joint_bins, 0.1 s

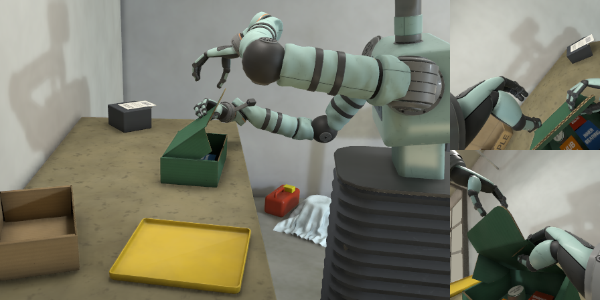R joints 31 19 -6 87 124 -53 -9, 557 -70 137, -1 98 -21, 82 13 56, 3, tips 12 37 102, 20 50 105, 5 55 106. L joints 100 36 -67 106 83 -116 126, 544 -12 257, 29 0 -96, -96 -1 -29, 48, tips 13 -9 104, 17 -70 105, 3 -70 105. Torso joints 220. Base. Camera 307 1300 537, 13 -93 -34, -99 -15 4

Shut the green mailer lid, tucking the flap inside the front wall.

128 128 128 128 128 128 128 0 128 128 128 128 128 128 128 128 128 126 128 124 135 123 124 137 152 128 128 128 128 128 128 128 128 128 128 128 128 128
